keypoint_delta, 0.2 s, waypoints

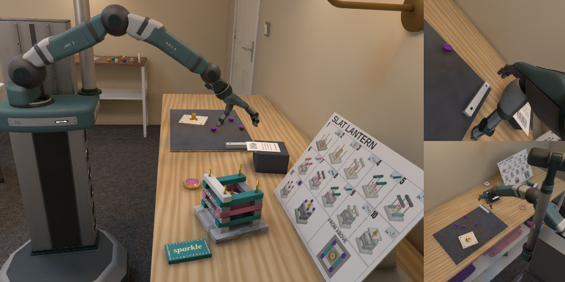R 120 446 1218, 2 100 -4, 98 -2 20, 96, tips 15 -26 115, 21 119 116, 4 120 117. Base. Camera 545, 2 39 92, 100 -5 0

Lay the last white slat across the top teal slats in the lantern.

R517529498499501514502499502t500500500i500500500m500500500 B500500500
